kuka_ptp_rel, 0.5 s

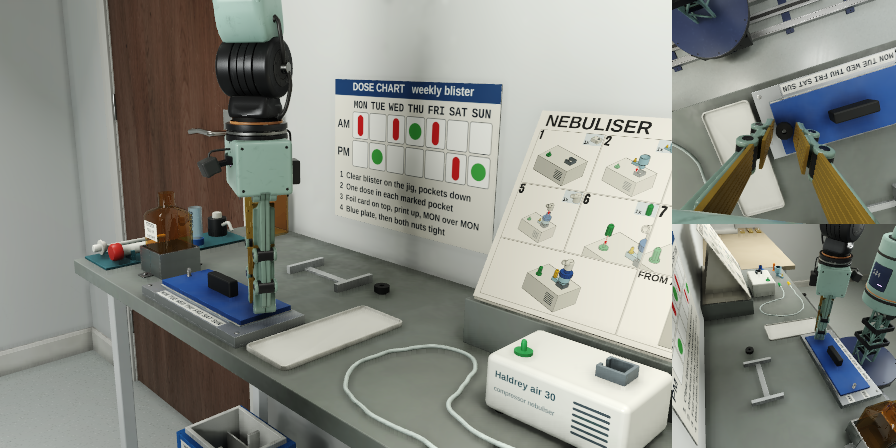R joints -26 47 123 -1 9 -128, 597 272 60, 0 0 -100, 43 90 0, 35. Torso joints 219. Camera 49 -508 408, 65 72 -24, 74 -67 0

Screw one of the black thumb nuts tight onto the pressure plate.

PTP_REL {A1 -0.04, A2 0.00, A3 0.03, A4 0.01, A5 -0.02, A6 -0.16}
GRIP(21.8)
